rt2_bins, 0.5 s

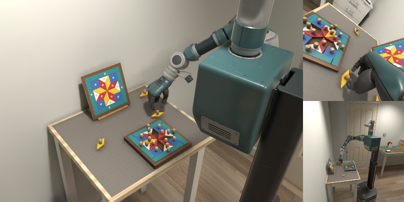R 450 -239 59, 0 0 -100, 39 92 0, 16, tips 15 25 125, 15 68 125, 6 43 74, -10 41 66, -22 39 60. Camera -163 673 923, 46 -65 -61, -80 -60 3

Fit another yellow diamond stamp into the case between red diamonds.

0 129 128 105 128 128 128 240 128 134 127 128 123 128 128 128 128 128 128 128 128 128 128
